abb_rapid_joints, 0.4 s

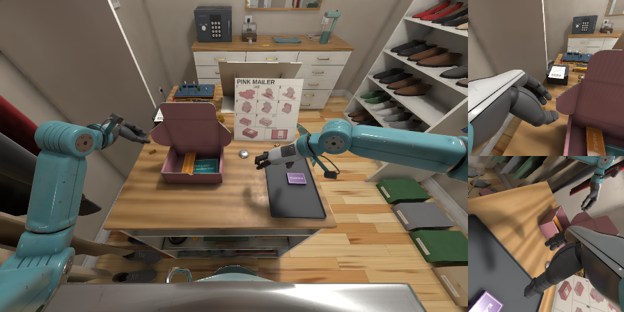R joints 82 54 -95 112 84 -38 -40, 458 -142 104, 32 0 -95, 1 100 1, 93, tips 15 -7 125, 22 101 126, 4 100 125. L joints 20 31 3 120 26 -82 64, 528 313 178, 38 -46 -81, -78 -62 -1, 26, tips 16 -27 125, 21 -68 126, 4 -67 125. Torso joints 361. Base. Head 0 50. Camera 127 0 553, 64 0 -77, 0 -100 0
T_ROB_R: MoveAbsJ [82.5,53.9,-95.5,111.8,84.5,-37.5,-40.3], vmax, fine, tool0;
T_ROB_R: g_MoveTo 92.7;
T_ROB_R: Set_thumb [14.9,-7.2,124.5];
T_ROB_R: Set_index [21.5,100.6,125.8];
T_ROB_R: Set_middle [3.9,100.3,125.0];
T_ROB_L: MoveAbsJ [20.0,30.9,2.5,119.9,26.1,-82.1,63.6], vmax, fine, tool0;
T_ROB_L: g_MoveTo 26.0;
T_ROB_L: Set_thumb [15.6,-26.5,124.7];
T_ROB_L: Set_index [20.7,-67.6,125.6];
T_ROB_L: Set_middle [3.9,-67.3,125.3];
Set_torso [361.2];
Set_base [0.0,0.0,0.0];
Set_head [-0.1,50.0];

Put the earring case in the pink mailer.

T_ROB_R: MoveAbsJ [78.0,64.8,-93.1,107.2,100.9,-38.1,-65.2], vmax, fine, tool0;
T_ROB_R: g_MoveTo 92.6;
T_ROB_R: Set_thumb [15.0,-7.2,124.5];
T_ROB_R: Set_index [21.5,100.1,125.8];
T_ROB_R: Set_middle [4.0,100.5,125.0];
T_ROB_L: MoveAbsJ [20.0,30.9,2.5,119.8,26.1,-82.1,63.6], vmax, fine, tool0;
T_ROB_L: g_MoveTo 26.4;
T_ROB_L: Set_thumb [15.7,-27.1,124.7];
T_ROB_L: Set_index [20.7,-67.5,125.6];
T_ROB_L: Set_middle [3.7,-67.9,125.3];
Set_base [-0.1,0.0,0.0];
Set_head [-0.1,49.9];
